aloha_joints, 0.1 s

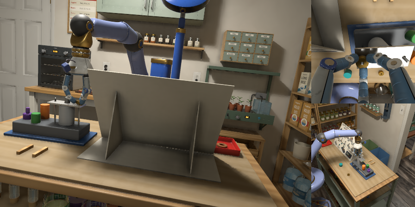R joints -18 34 -19 62 10 85 102, 595 70 155, 0 0 -100, -18 -98 0, 20, tips 0 -19 146, 14 7 146, -17 10 147. Torso joints 500. Base. Camera 1144 658 313, -87 -45 -18, -47 88 11
[-0.317, 0.596, -0.332, 1.087, 0.181, 1.489, 1.776, 0.14, 0.000, -0.019, 0.146, 0.014, 0.007, 0.146, -0.017, 0.010, 0.147, 0.500, 0.000, 0.000, 0.000]

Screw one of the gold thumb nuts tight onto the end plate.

[-0.368, 0.607, -0.431, 1.090, 0.240, 1.496, 2.257, 0.04, 0.000, -0.010, 0.143, 0.005, 0.006, 0.142, -0.007, -0.001, 0.141, 0.500, 0.000, 0.000, 0.001]
